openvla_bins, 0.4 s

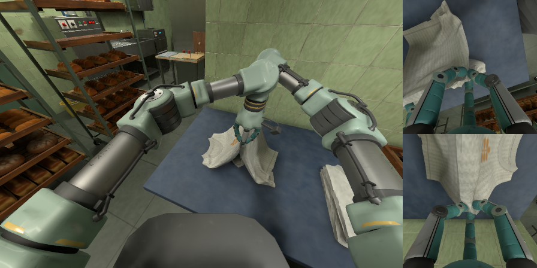R 245 -98 654, 5 65 76, -60 -58 54, 4, tips 0 -11 146, 11 6 146, -6 4 148. L 161 27 516, 0 74 67, -38 62 -68, 4, tips 0 1 147, 11 -9 147, -12 -9 146. Base. Head 0 42. Camera 598, 0 -74 -67

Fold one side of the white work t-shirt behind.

128 108 110 128 128 128 74 128 128 128 128 129 129 128 128 128 128 108 110 128 128 128 74 128 128 128 128 128 128 128 128 128 128 128 128 128 128
